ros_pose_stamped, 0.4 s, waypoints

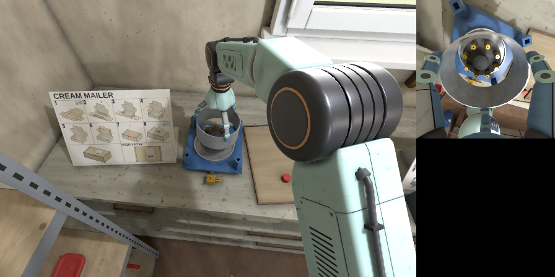R 496 356 1012, 0 -1 -100, 10 -99 1, 142, tips 0 -84 145, 72 41 145, -74 42 144. Base. Camera 39 235 1545, 56 20 -81, 33 -94 0
pose: {position: {x: 0.4957, y: 0.3565, z: 1.0117}, orientation: {x: 0.999, y: 0.053, z: -0.002, w: 0.003}}
gripper: {position: 0.1421}
thumb: {thumb_x: 0.0000, thumb_y: -0.0844, thumb_z: 0.1446}
index: {index_x: 0.0725, index_y: 0.0410, index_z: 0.1452}
middle: {middle_x: -0.0737, middle_y: 0.0420, middle_z: 0.1443}
base: {forward: 0.0000, left: 0.0000, turn_left: 0.000}

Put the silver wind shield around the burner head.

pose: {position: {x: 0.4923, y: 0.3645, z: 0.9545}, orientation: {x: 0.999, y: 0.053, z: -0.002, w: 0.000}}
gripper: {position: 0.1375}
thumb: {thumb_x: 0.0000, thumb_y: -0.0685, thumb_z: 0.1497}
index: {index_x: 0.0507, index_y: 0.0309, index_z: 0.1512}
middle: {middle_x: -0.0501, middle_y: 0.0278, middle_z: 0.1513}
base: {forward: 0.0001, left: -0.0002, turn_left: 0.000}
